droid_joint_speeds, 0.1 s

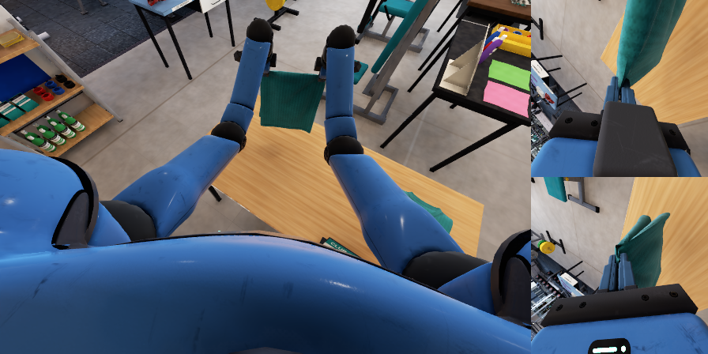R joints -9 55 66 -5 -89 -82, 803 -117 468, 53 0 -85, -85 0 -53, 7. L joints -9 56 65 -5 -89 -82, 804 116 466, 53 0 -85, -85 0 -53, 7. Torso joints 840. Base. Camera 93 10 945, 43 6 -90, 15 -99 0

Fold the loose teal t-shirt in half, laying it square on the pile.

[0.00, -0.01, 0.03, 0.00, -0.01, 0.00, 0.93, -0.01, -0.01, 0.02, 0.00, -0.01, 0.00, 0.94, 0.000, -0.058, -0.224, -0.32]
